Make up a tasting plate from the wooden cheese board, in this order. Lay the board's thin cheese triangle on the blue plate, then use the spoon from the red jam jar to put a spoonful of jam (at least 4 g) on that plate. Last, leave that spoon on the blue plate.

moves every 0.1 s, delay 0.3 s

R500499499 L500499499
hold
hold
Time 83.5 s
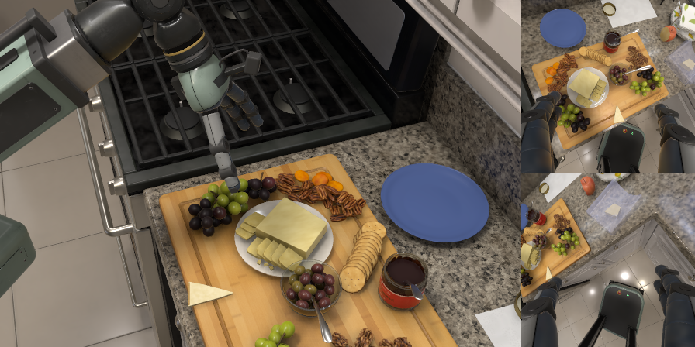C545 R463647292539590518486526404126t500425646i512574647m488574647e417603286 L494647410540590484486489402126t500575645i512426647m488426647e449603411

hold
R500500500
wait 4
Lt500499500i500501500m500501500
L498502497501501502500t500488500i500512500m500512500
L495505493502502504500i500512500m500512500
R500499499 L491508487503503507500t500490500i500511500m500511500
L488511483504504510500t500493500i500511500m500511500
L486513480505505512500t500494500i500511500m500511500
L483515479506505514500t500494500i500511500m500511500
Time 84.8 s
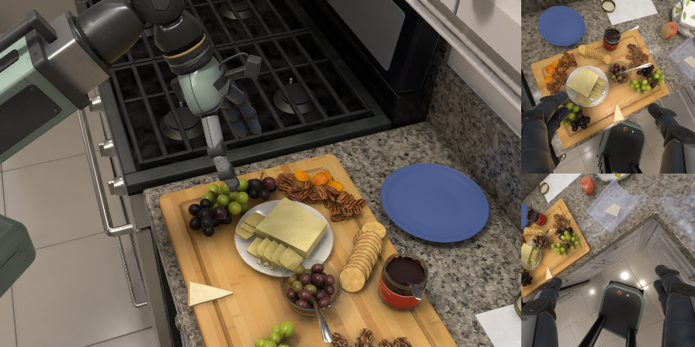C545 R463647292539590518486526404126t500425646i512574647m488574647e417603286 L492648408537592485485490402108t500563646i512438647m488438647e449604409

L482515478507505514500t500494499i500511499m500511499
L480515478507505514500t500493500i500511495m500511495
L479514478507506514500t500492500i500512490m500512490
L478514479507506514500t500491499i500512485m500512485
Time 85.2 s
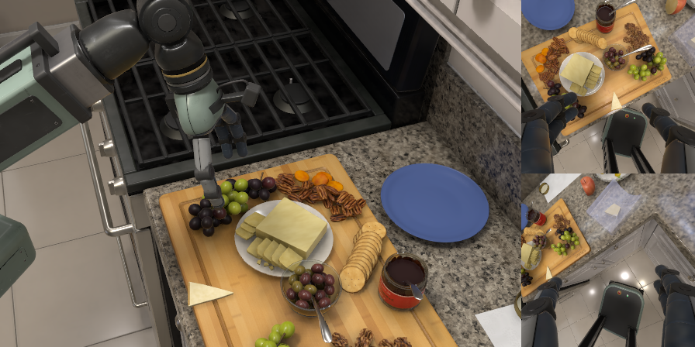C545 R463647292539590518486526404126t500425646i512574647m488574647e417603286 L487653402523597489481494402086t500555646i512452647m488452647e451605402

L479513481507505514500t500491495i500504493m500504493
L480511483507504513500t500491492i500503494m500503494
L483508486505503510500t500491489
L487506489504503507500i500502497m500502497
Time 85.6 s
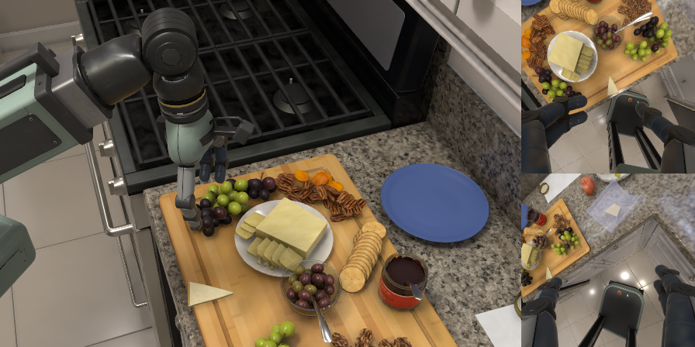C545 R463647292539590518486526404126t500425646i512574647m488574647e417603286 L479658395507600497475498403061t500545644i512467634m488467634e453608394

Lt500497495
Lt500498496
L499500499500500501500t500497497
Lt500497501i500503499m500503499
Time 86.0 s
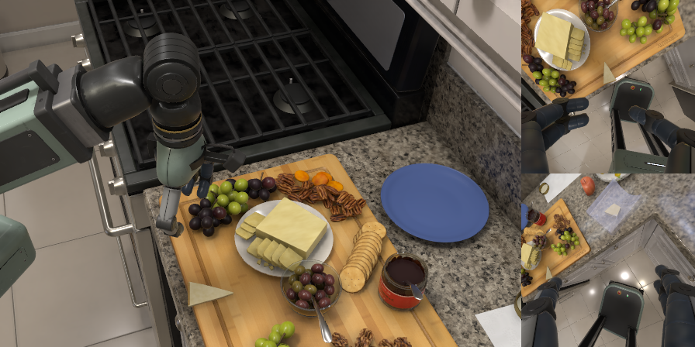C545 R463647292539590518486526404126t500425646i512574647m488574647e417603286 L474661392498600502472501404050t500535633i512469631m488469631e453610388

Lt500500501i500500501m500500501
Lt500500498i500499500m500499500
R500501500 L500500499
R500505500e500505500 L500504499e500505499
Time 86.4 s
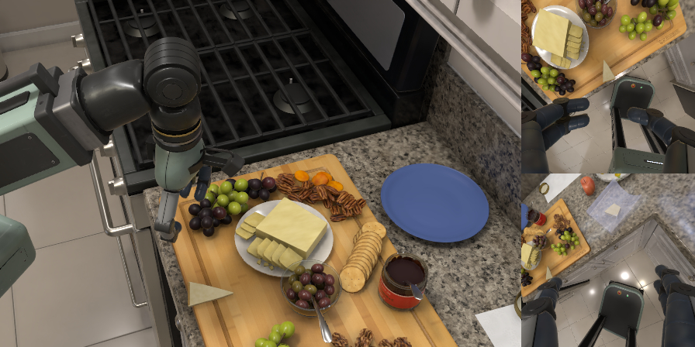C545 R463647292539590518486526404126t500425646i512574647m488574647e417603286 L474661392497600502472501404046t500533632i512469631m488469631e453610388

R500511500e500512500 L500511499e500511499
R500518499e500518500 L500518500e500519500
R500524499e500525500 L500524500e500525500
R500530499e500530500 L500530500e500530500
R500528500e500529500 L500528500e500529500
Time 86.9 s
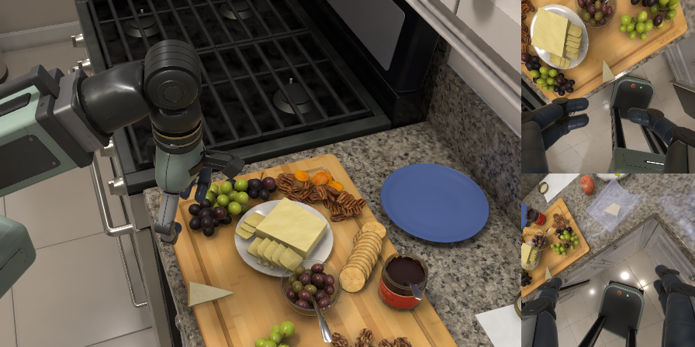C545 R463650292539590518486526404126t500425646i512574647m488574647e417606286 L474664392497600502472501404047t500533629i512468630m488468630e453613388

R500528500e500528500 L500528499e500529499
R500527500e500527500 L500526499e500527499
R500526500e500526500 L500525499e500526499
R500524499e500525500 L500524500e500525500
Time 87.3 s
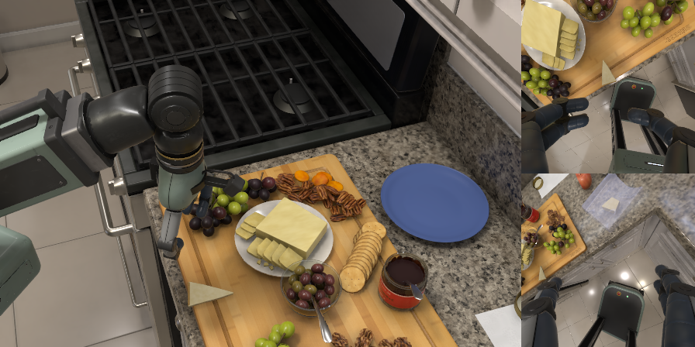C545 R463660292539590518486526404126t500425646i512574647m488574647e417616286 L474674392497600502472501404047t500533629i512468630m488468630e453622388

R500525499e500526500 L500525500e500526500
R500526499e500527500 L500527500e500528500
R500529500e500530500 L500529500e500530500
R500529500e500530500 L500529500e500530500
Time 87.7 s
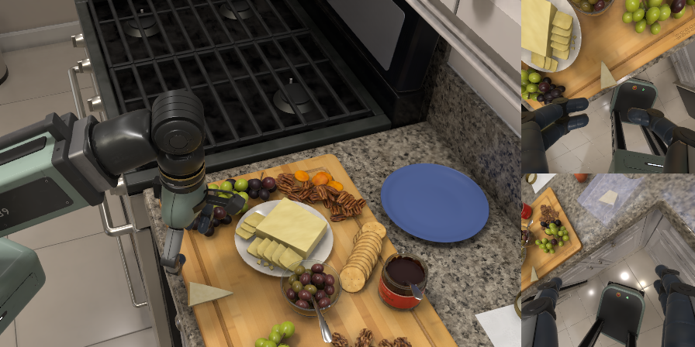C545 R463667292539590518486526404126t500425646i512574647m488574647e417624286 L474681392497600502472501404047t500533629i512468630m488468630e453631388

R500530500e500530500 L500529500e500530500
R500528500e500528500 L500528499e500529499
R500526499e500527500 L500526499e500527499
R500526499e500527500 L500526499e500527499
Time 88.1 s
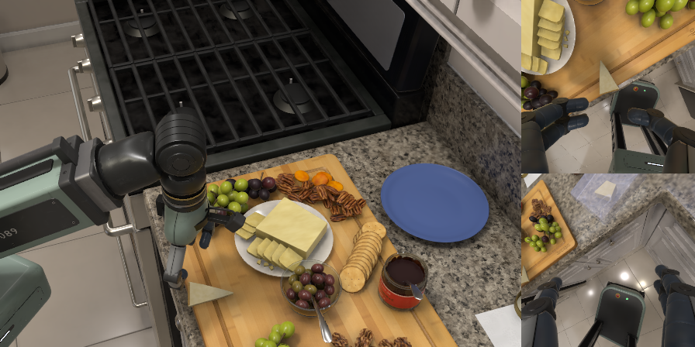C545 R463677292539590518486526404126t500425646i512574647m488574647e417634286 L474691392497600502472501404047t500533629i512468630m488468630e453641388

R500528499e500529500 L500528500e500529500
R500528500e500529500 L500528500e500529500
R500524500e500526500 L500524500e501526500
R500518500e500520500 L500518500e501520500
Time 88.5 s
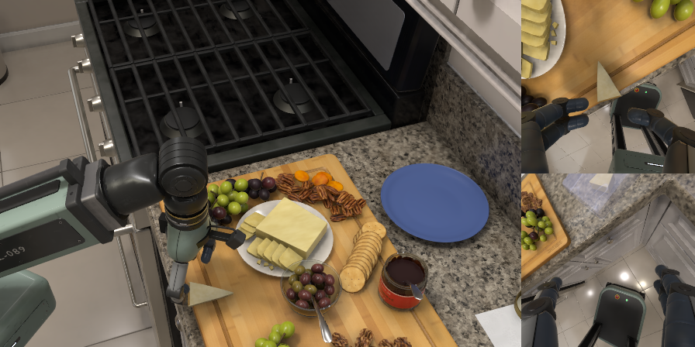C545 R463686291539590518486526404126t500425646i512574647m488574647e417643286 L474700392497600502472501404047t500533629i512468630m488468630e453650388

R500511500 L500511500
hold
hold
hold
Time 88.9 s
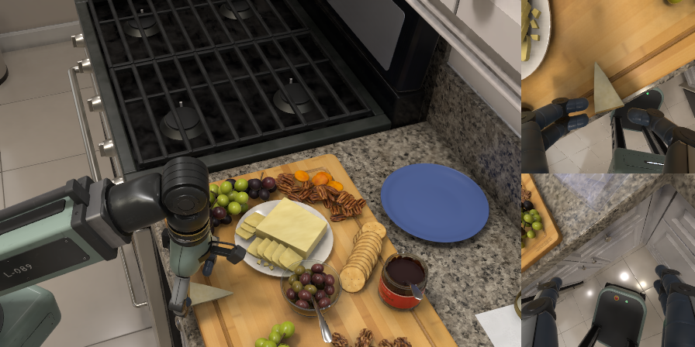C545 R463694292539590518486526404126t500425646i512574647m488574647e417650286 L474708392497600502472501404047t500533629i512468630m488468630e453657388

L500500499
hold
hold
hold
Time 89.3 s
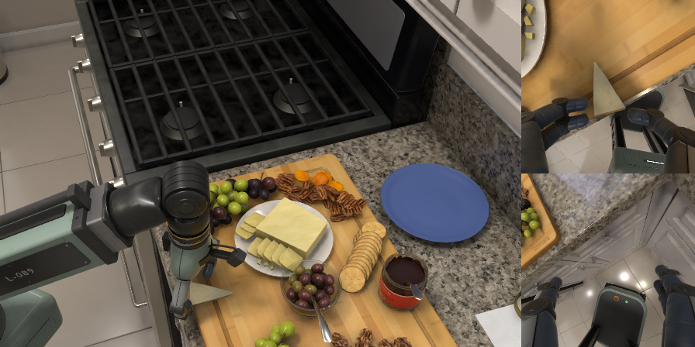C545 R463695292539590518486526404126t500425646i512574647m488574647e417651286 L474709392497600502472501404047t500533629i512468630m488468630e453657388

L500501499
L501503498
L501505498
L501505498
L500506499
L500506499
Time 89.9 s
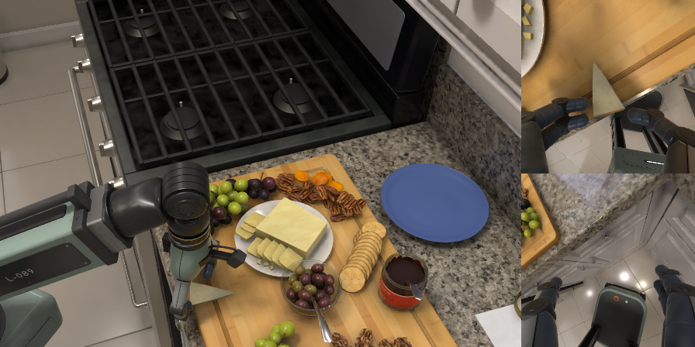C545 R463695292539590518486526404126t500425646i512574647m488574647e417651286 L474709391497600502472501404047t500533629i512468630m488468630e453658388

L500506499
L501505500
L500499500
Lm500500501
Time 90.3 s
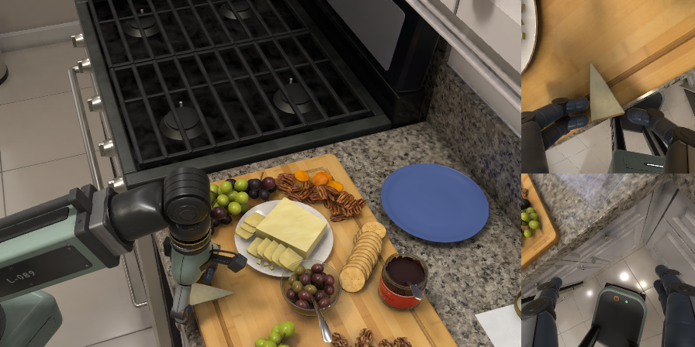C545 R463695292539590518486526404126t500425646i512574647m488574647e417651286 L474711391497600502472501404047t500533629i512468630m488468630e453660388

Li500500502
hold
hold
L500500499
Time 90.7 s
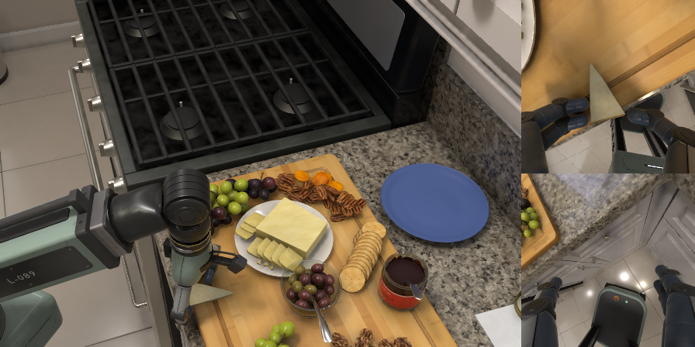C545 R463695292539590518486526404126t500425646i512574647m488574647e417651286 L474711391497600502472501404047t500533629i512469630m488468631e453660388

Lt500497501i500504501m500504500
Lt500496500i500505500m500505500
Lt500494500i500505500m500505500
Lt500494500i500505500m500505500
Lt500499500i500501500m500501500
Lt500498499i500502499m500502499
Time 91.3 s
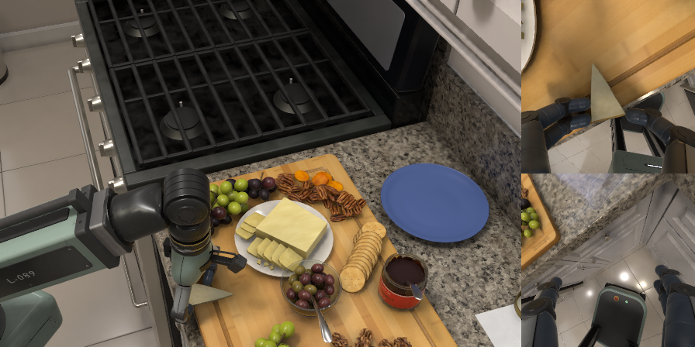C545 R463695292539590518486526404126t500425646i512574647m488574647e417651286 L474711391497600502472501404040t500529630i512472631m488472631e453660388

Lt500496498i500503499m500504499
Lm500503499
Lt500495498i500503499m500504499
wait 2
R500498500 L500498500
R500493500e500494500 L500494500e501495499
R500485500e500486500 L500485500e501486499
R500476499e500477500 L500476500e501477499
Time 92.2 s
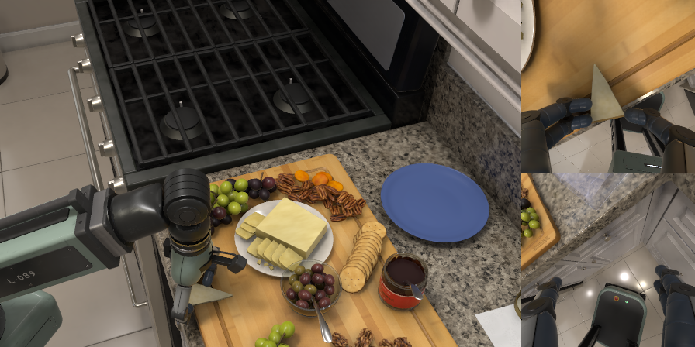C545 R463695292539590518486526404126t500425646i512574647m488574647e417651286 L474711391497600502472501404039t500529630i512473630m488473631e453659388

R500469499e500470500 L500468500e501470499
R500467499e501469500 L500467499e501469499
R500468500e500469500 L500468499e501469499
R500470500e500471500 L500470499e501471499
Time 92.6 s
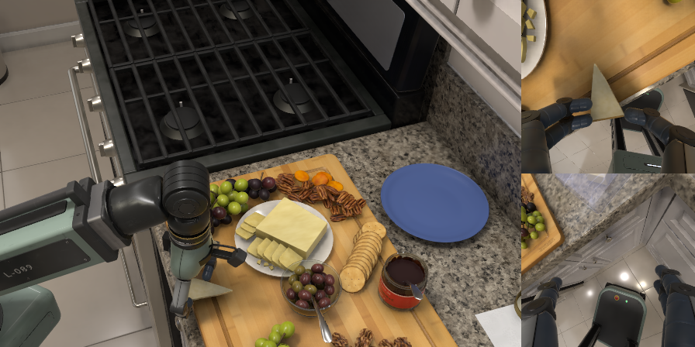C545 R463688292539590518486526404126t500425646i512574647m488574647e417644286 L474705391497600502472501404039t500529630i512473630m488473631e453653388

R500470500e500471500 L500470500e501471500
R500471500e500472500 L500471500e501472500
R500473500e500473500 L500472500e501473500
R500477500e499477500 L500477500e500476499
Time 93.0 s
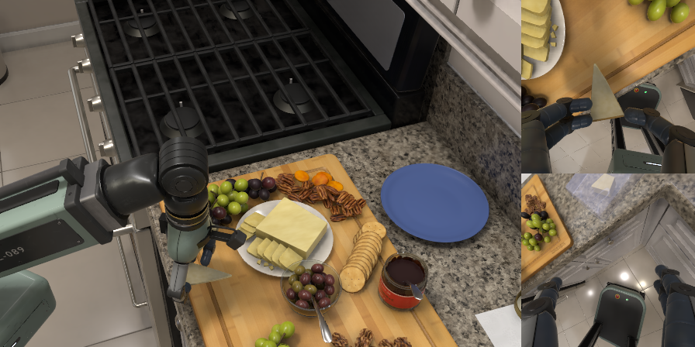C545 R463678292539590518486526404126t500425646i512574647m488574647e417634286 L474695391497600502472501404039t500529630i512473630m488473631e453643388

R500485499 L500485500
hold
hold
hold
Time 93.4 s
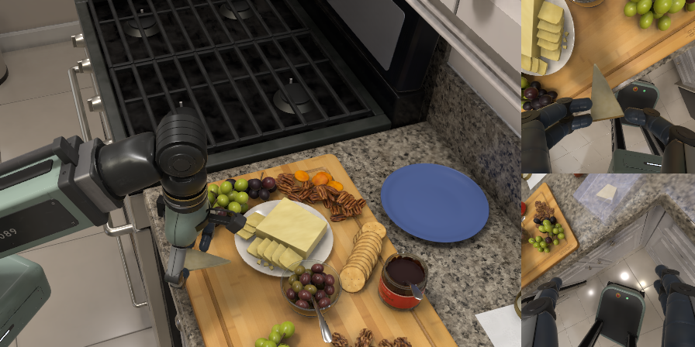C545 R463670292539590518486526404126t500425646i512574647m488574647e417626286 L474687391497600502472501404039t500529630i512473630m488473631e453635388

L507496503501499499500
L515494508501498498500
R500499500 L527491516502496496500
L538490523502495494500
L547490528502493492500
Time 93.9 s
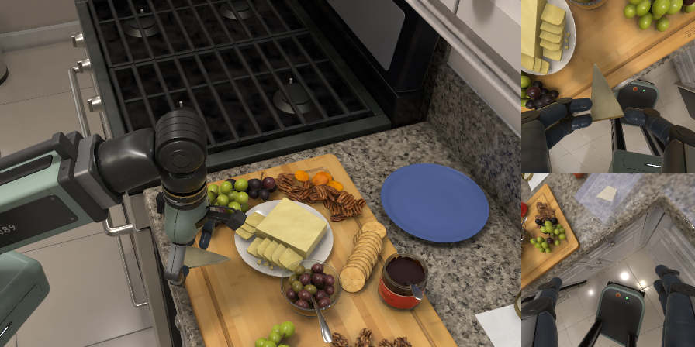C545 R463670292539590518486526404126t500425646i512574647m488574647e417626286 L475686392498600502472502404039t500529630i512473630m488473631e454634388

L553491532503492490500
L556493534503492489500
L558496535504491489500
L558498535504491488500
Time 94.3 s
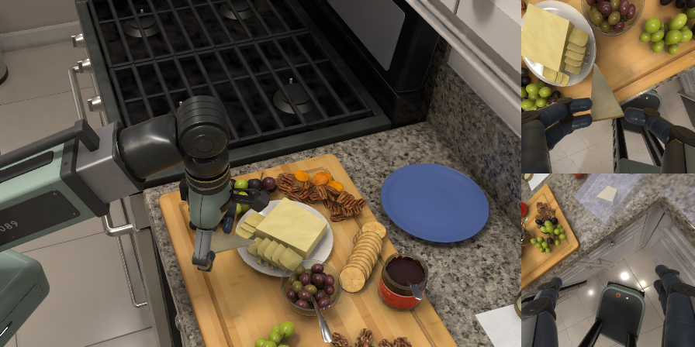C545 R463670292539590518486526404126t500425646i512574647m488574647e417626286 L488684399504600504479505402039t500529630i512473630m488473631e464631394

L558500536504490488500
L558501535504491487500
L558501535504490487500
L558501535504490487500
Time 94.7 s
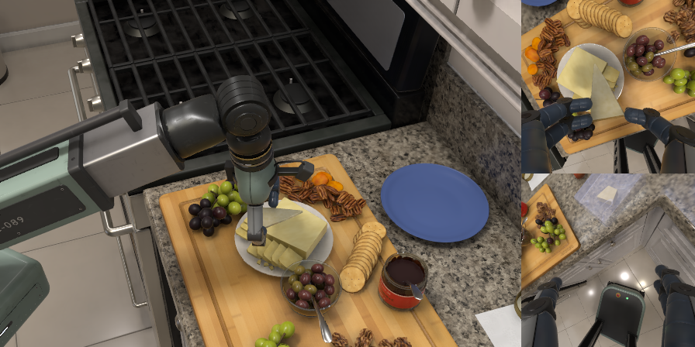C545 R463670292539590518486526404126t500425646i512574647m488574647e417626286 L507682410515598509489510401039t500529630i512473630m488473631e476631401

L558501535504490487500
L558501535504491487500
L558502535504491487500
L558503534504491487500
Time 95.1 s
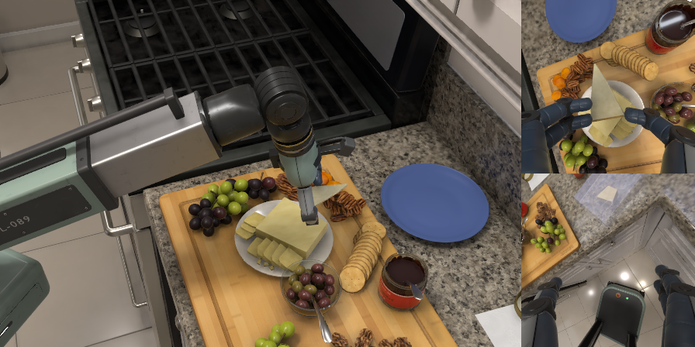C545 R463670292539590518486526404126t500425646i512574647m488574647e417626286 L527683422527595515502515401039t500529630i512473630m488473631e489632408

L557506534504491488500
L554513532503491489500
L550521530503492490500
L544531526502494491500
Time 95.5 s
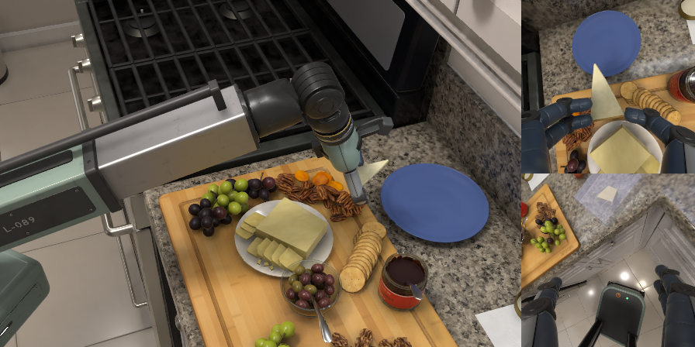C545 R463670292539590518486526404126t500425646i512574647m488574647e417626286 L546684433537590522515517403039t500529630i512473630m488473631e502635415

L537538522502496493500
L532542518502497495500
L527543515502497496500
L520539511501498497500
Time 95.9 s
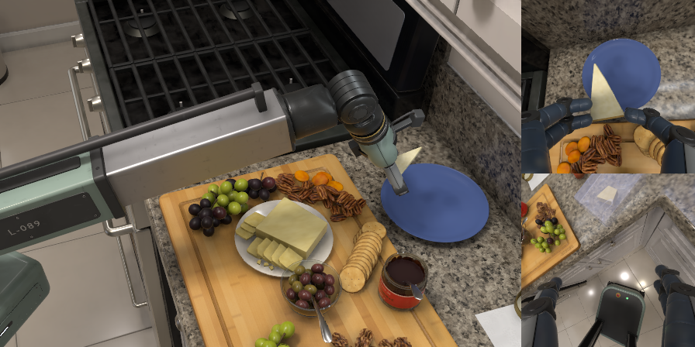C545 R463670292539590518486526404126t500425646i512574647m488574647e417626286 L563691443544585527525518405039t500529630i512473630m488473631e513645420

L513533508
L506524504
L502517501
L500509500
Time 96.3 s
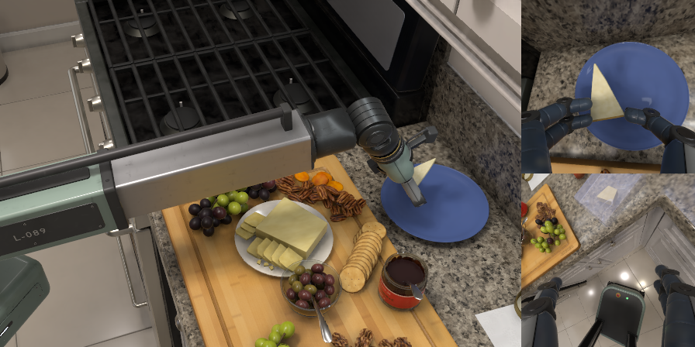C545 R463670292539590518486526404126t500425646i512574647m488574647e417626286 L572705448547583530528518406039t500529630i512473630m488473631e519657423

hold
hold
hold
L500499499
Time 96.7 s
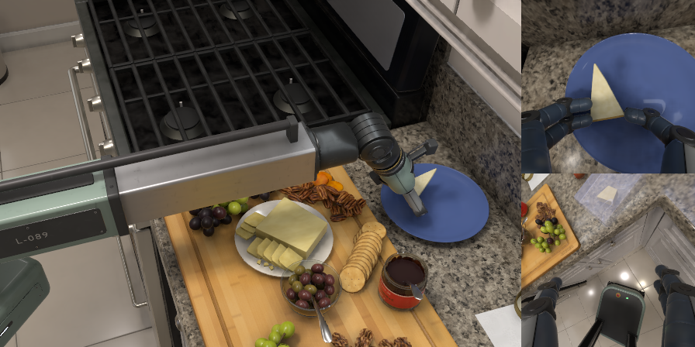C545 R463670292539590518486526404126t500425646i512574647m488574647e417626286 L573711449547583530528518406039t500529630i512473630m488473631e520661424

hold
hold
Li500502501
L500498499
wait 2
Lt500498499i500501499m500502499
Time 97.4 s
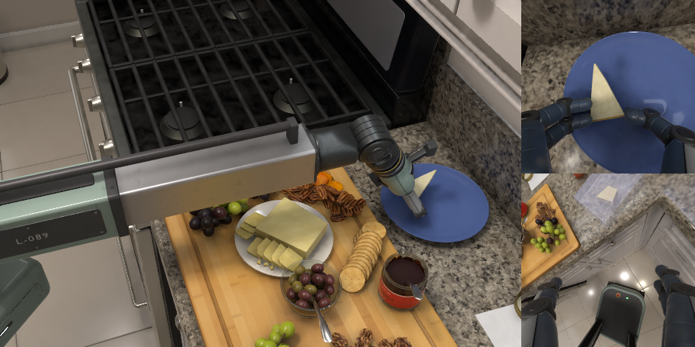C545 R463670292539590518486526404126t500425646i512574647m488574647e417626286 L573711449547583530528518406039t500529629i512473631m488473631e520661424

Lt500501500i500500499m500501500
Lt500502500i500498500m500498500
Lt500505500i500495500m500495500
Lt500506502i500493502m500493502
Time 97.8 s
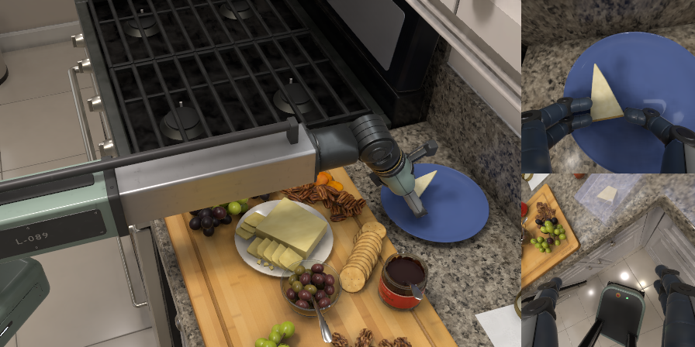C545 R463670292539590518486526404126t500425646i512574647m488574647e417626286 L573711449547583530528518406039t500529629i512473631m488473631e520661423

Li500495502m500495502
Lt500502502
hold
hold
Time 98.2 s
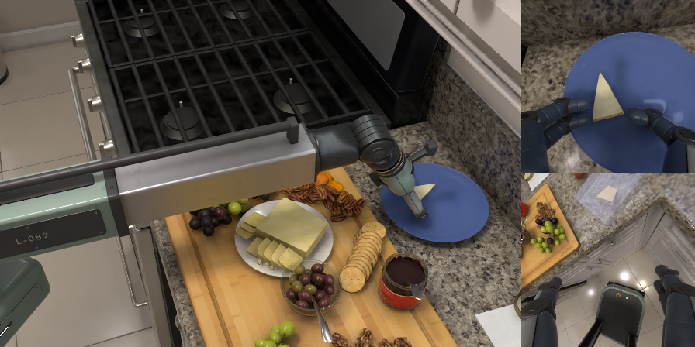C545 R463670292539590518486526404126t500425646i512574647m488574647e417626286 L573711449547583530528518406049t500534630i512467632m488467632e520661423

hold
L499490499
L498480498501500499500
L495466493503504497500
L491457487506508494500
L486453480509513492500
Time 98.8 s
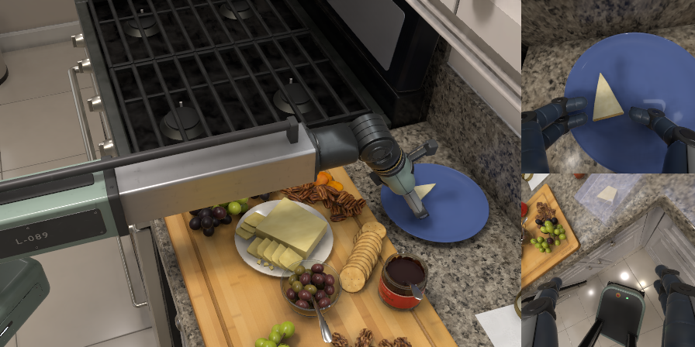C545 R463670292539590518486526404126t500425646i512574647m488574647e417626286 L573709449548583530528518406052t500535632i512466633m488466633e520659423

L483453475511516490500
L482456472512518489500
L482460470512519489500
L483466468512519489500
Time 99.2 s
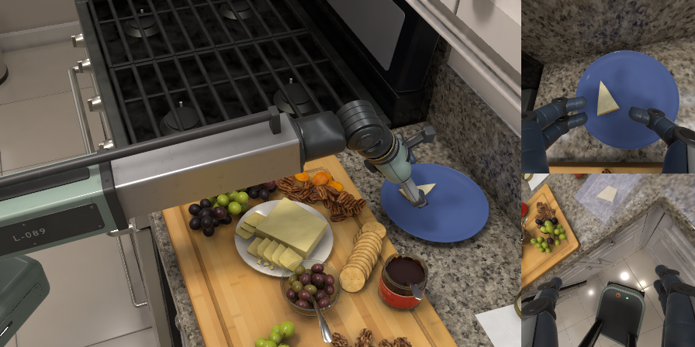C545 R463670292539590518486526404126t500425646i512574647m488574647e417626286 L569693442559575530516525405052t500535632i512466633m488466633e510651418

L483473465512518489500
L485479463512518488500
L485485461512519488500
L486489460512519488500
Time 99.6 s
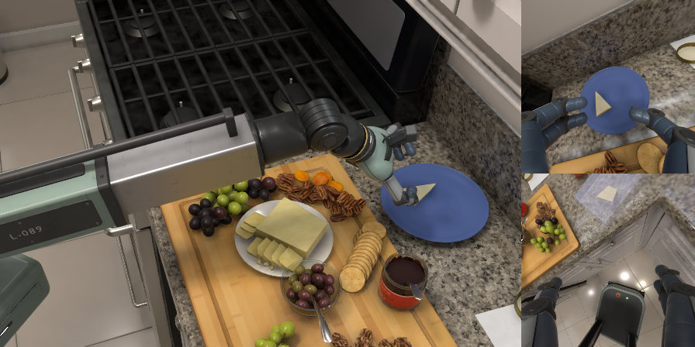C545 R463670292539590518486526404126t500425646i512574647m488574647e417626286 L564683434572564526502536407052t500535632i512466633m488466633e496647411

L486492459512519488500
L487493458512518488500
L487494458512518489500
L487494458512519489500
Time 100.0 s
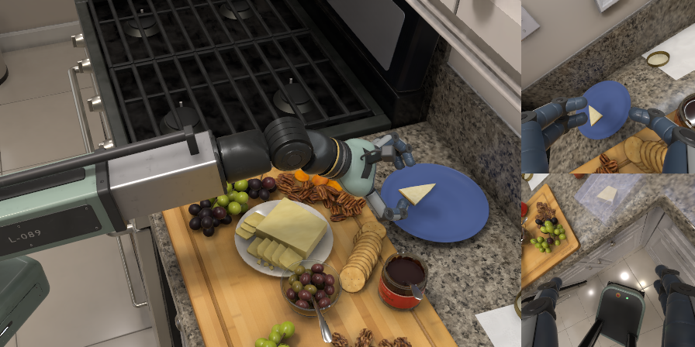C545 R463670292539590518486526404126t500425646i512574647m488574647e417626286 L559679420585550517489549413052t500535632i512466633m488466633e483651405

L487494458512519489500
L487494458512519488500
L488496457511519488500
L491502455511518489500
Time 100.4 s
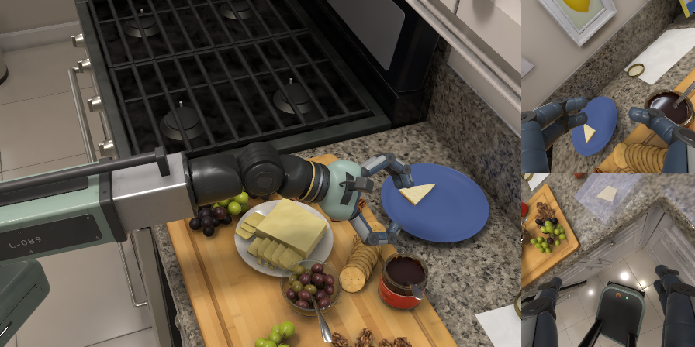C545 R463670292539590518486526404126t500425646i512574647m488574647e417626286 L555676406593538504478562424052t500535632i512466633m488466633e474656399

L495509452510516490500
L500518453509513492500
L504522457506510494500
L505521466504506496500
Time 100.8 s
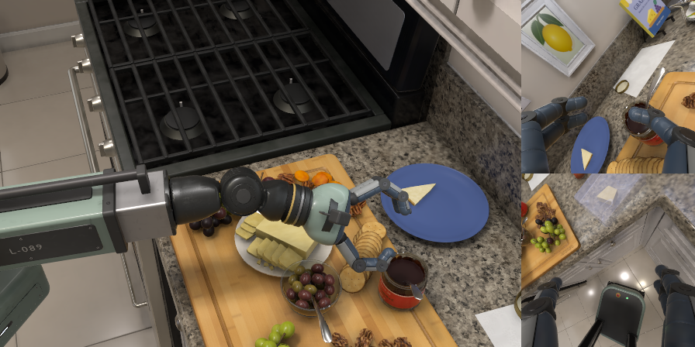C545 R463670292539590518486526404126t500425646i512574647m488574647e417626286 L552677392596526489473573438052t500535632i512466633m488466633e469662394

L505518475503504498500
L503511484
hold
hold
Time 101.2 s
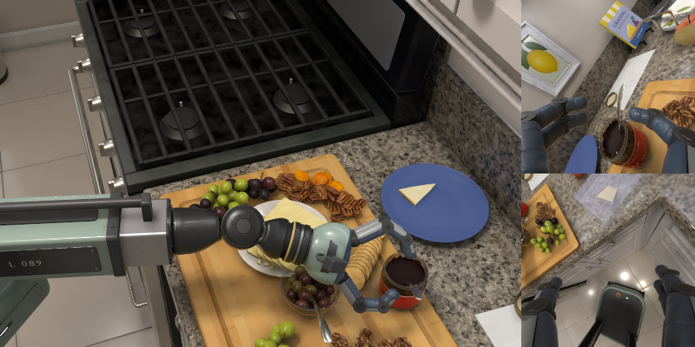C545 R463670292539590518486526404126t500425646i512574647m488574647e417626286 L553684379596521482472579445052t500535632i512466633m488466633e470669388

hold
hold
L503501497500501500500t500487498i500512498m500512498
L507502494499503500500
L510503493i500510498
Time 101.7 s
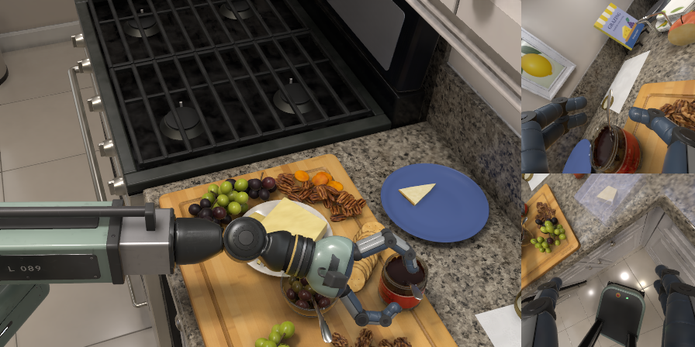C545 R463670292539590518486526404126t500425646i512574647m488574647e417626286 L554685377596521481472579446051t500534632i512466633m488467633e470670387

L512502494t500494499i500507499m500506499
L512502496t500499499i500502499m500502499
L511502497t500494496i500506497m500506497
L508501498t500501499i500502499m500502499
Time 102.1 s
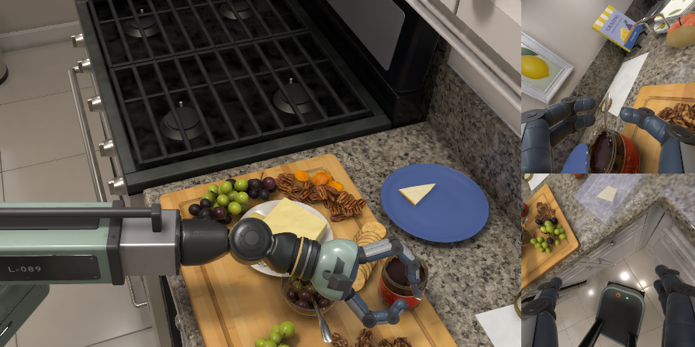C545 R463670292539590518486526404126t500425646i512574647m488574647e417626286 L556686375595521479470579446027t500522630i512478631m488478631e473671387

L504500499t500494497i500508497m500508497
Lt500501502i500500501m500500501
Lt500496499i500503499m500503499
Lt500502502i500497502m500497502
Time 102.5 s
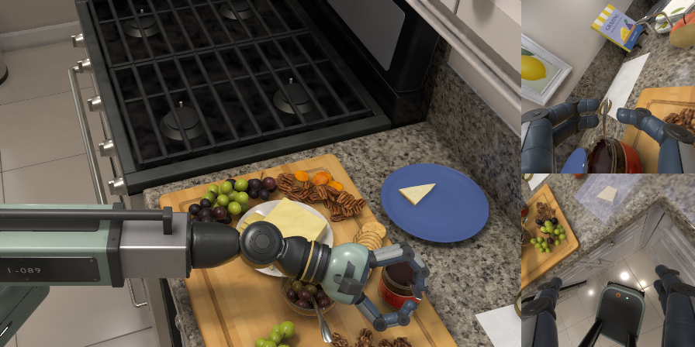C545 R463670292539590518486526404126t500425646i512574647m488574647e417626286 L559687375595521479470579446019t500519627i512483629m488483629e476672386

hold
Lt500497502i500503502m500503502
Lt500495501
Lt500495500i500505500m500505500
Lt500496500i500506500m500505500
Lt500497500i500506500m500505500
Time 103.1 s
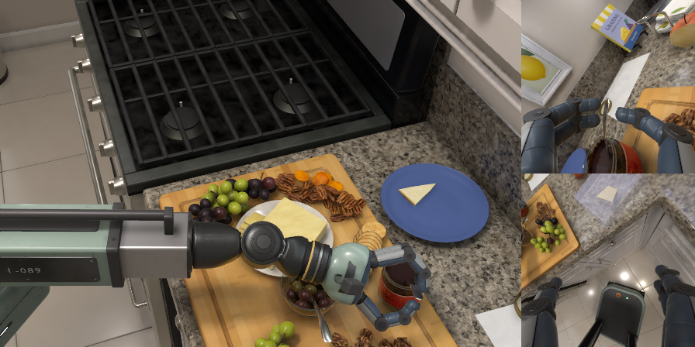C545 R463670292539590518486526404126t500425646i512574647m488574647e417626286 L559687375595521479470579446013t500515630i512485631m488485631e476672386

Lt500497500i500505500m500500499
Lt500496500i500500499m500499499
Lt500496500
Lt500496500
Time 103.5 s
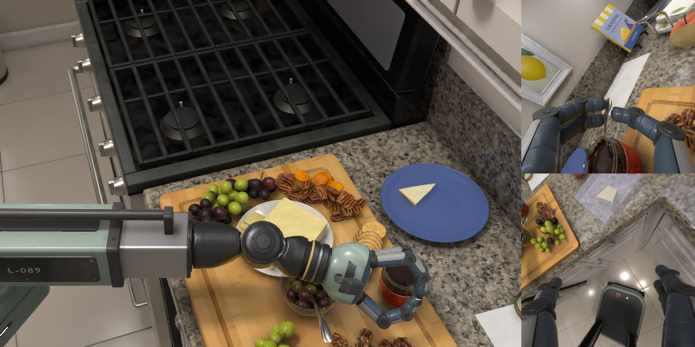C545 R463670292539590518486526404126t500425646i512574647m488574647e417626286 L559686375595521479471579446004t500511630i512491631m488489631e476672386

Lt500500499i500502499m500501500
Lt500498497i500505498m500504498
Lt500494495i500508496m500507497
Lt500497497i500505497m500504498
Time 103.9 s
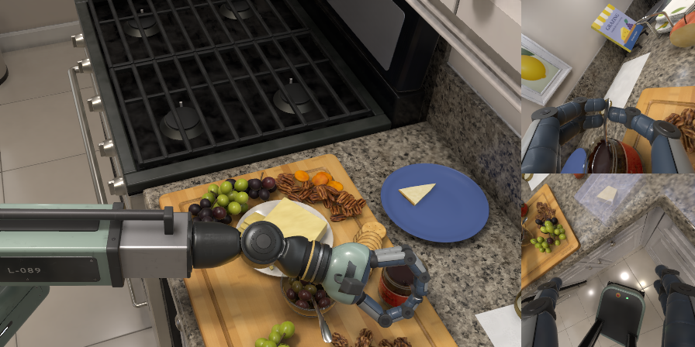C545 R463670292539590518486526404126t500425646i512574647m488574647e417626286 L559686375595521479470579446002t500507630i512489631m488487630e476672386

Lt500497498i500505498m500504499
Lt500496497i500505498m500504498
Lt500494496i500506497m500505497
Lt500493496i500507497m500506497
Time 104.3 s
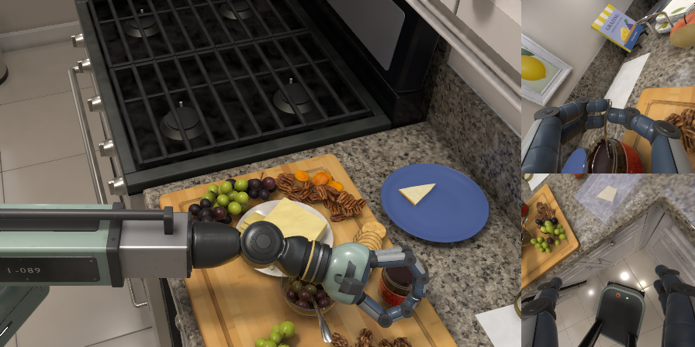C545 R463670292539590518486526404126t500425646i512574647m488574647e417626286 L559686375595521479470579446000t500506627i512492629m488490629e476672386

Lt500493495i500508496m500507496
L500499500t500492495
L501494500497501500500i500509496m500508496
L503488501494501501500
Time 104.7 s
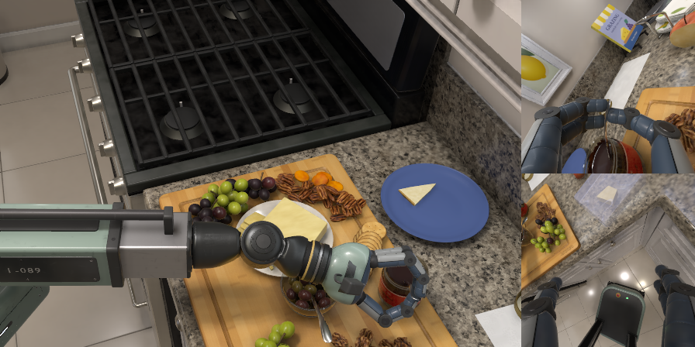C545 R463670292539590518486526404126t500425646i512574647m488574647e417626286 L559686375595521479470579446000t500506627i512493629m488490629e476672386

L504476503489502502500t500492495
L505466504485503504500t500491495i500509495
L503455506484505504500
L502452507483505504500
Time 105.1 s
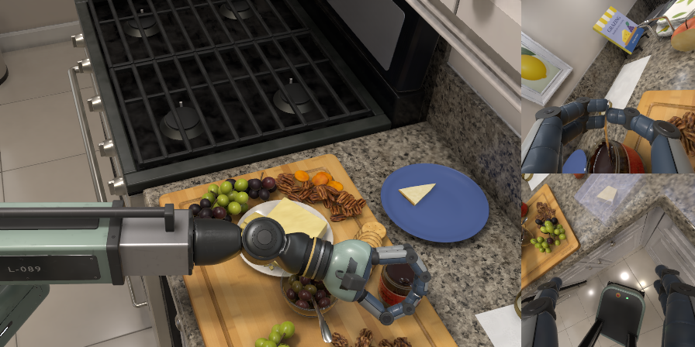C545 R463670292539590518486526404126t500425646i512574647m488574647e417626286 L560684375595521476469575442000t500505627i512493630m488491629e477670388

L501455507485505503500
L500466505487504503500
L500487503
L500507501
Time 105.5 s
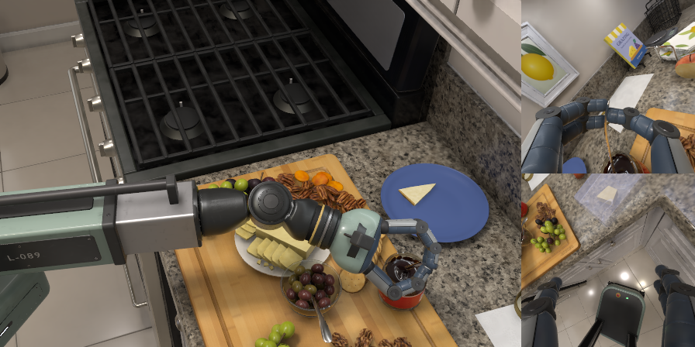C545 R463670292539590518486526404126t500425646i512574647m488574647e417626286 L561669377593520468462561431000t500505627i512493630m488491629e480658393

L500522500
L500528499
L500529499
L500528498501500500500
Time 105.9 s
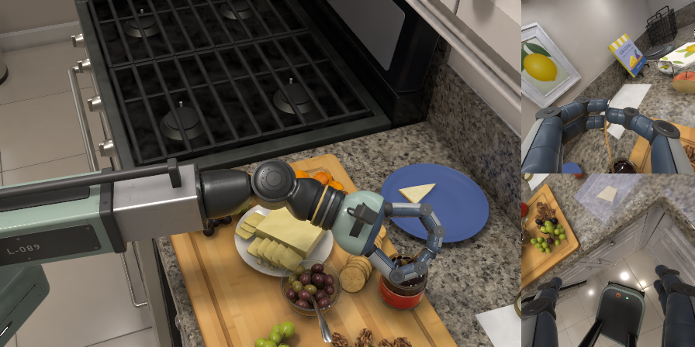C545 R463670292539590518486526404126t500425646i512574647m488574647e417626286 L561668378591519464460556427000t500505627i512493630m488491629e481658396

L500523495507500499500
L499516492513500499500
L499513490519500499500
L499511489522500499500t500492496i500510494m500508496
